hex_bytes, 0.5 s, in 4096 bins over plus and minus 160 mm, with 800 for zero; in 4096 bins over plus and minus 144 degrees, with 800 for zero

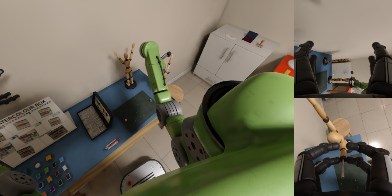R 107 557 597, 38 85 36, 47 16 -87, 12, tips 18 -14 130, 18 14 131, -18 14 131, -18 -14 131. L -617 393 336, 10 19 98, 32 -94 15, 126, tips 19 74 147, 18 -74 146, -18 -74 147, -18 74 147. Base. Head -30 56. Camera 1639, 0 83 56, 100 0 0

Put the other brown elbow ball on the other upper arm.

8017FB807800800800D1B8007B57F880084A7FE8008587F380079C7FF7FE801809800800800000800800800800800800800800800800800800800800800800800
